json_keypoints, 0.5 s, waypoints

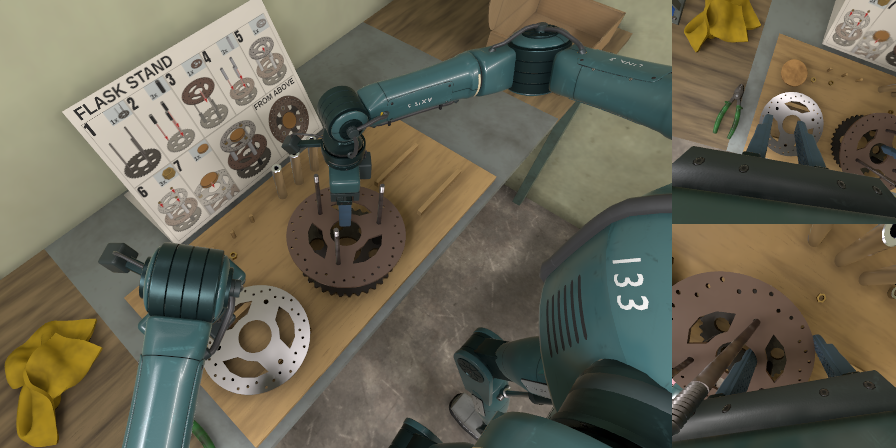R 491 -48 86, -1 2 -100, 70 -72 -2, 78. L 458 269 204, 35 3 -93, 9 -100 0, 32. Base. Camera 185 280 724, 38 -37 -85, -74 -67 -3
{"right": {"points": [491.5, -50.3, 205.8, 456.8, -12.7, 86.7, 524.7, -82.8, 84.9]}, "left": {"points": [415.5, 264.6, 316.3, 460.2, 243.1, 204.0, 455.8, 294.5, 204.3]}, "base": [0.0, 0.0, 0.000]}

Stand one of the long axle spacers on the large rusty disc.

{"right": {"points": [490.6, -49.3, 207.9, 451.1, -6.8, 88.9, 528.7, -87.0, 86.8]}, "left": {"points": [414.8, 264.7, 316.7, 459.5, 243.1, 204.5, 455.1, 294.5, 204.7]}, "base": [-0.1, 0.2, 0.000]}
